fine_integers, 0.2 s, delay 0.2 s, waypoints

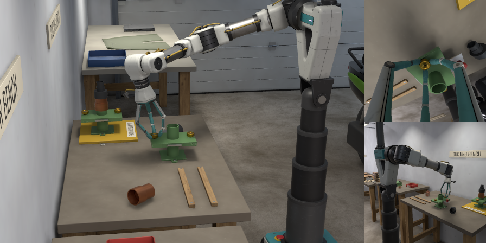R 633 -81 916, -21 2 -98, -89 -42 19, 27, tips 0 -21 200, 18 10 200, -16 10 200. Camera 921 1996 1707, -18 -93 -33, -98 19 0
63273,-8092,91610,25518,-16274,-2866,2746,0,-2128,19988,1763,973,19961,-1610,1004,19973

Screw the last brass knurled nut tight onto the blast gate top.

63244,-8117,91552,14615,-25750,-1809,1029,0,-1112,19634,668,473,19565,-731,284,19547
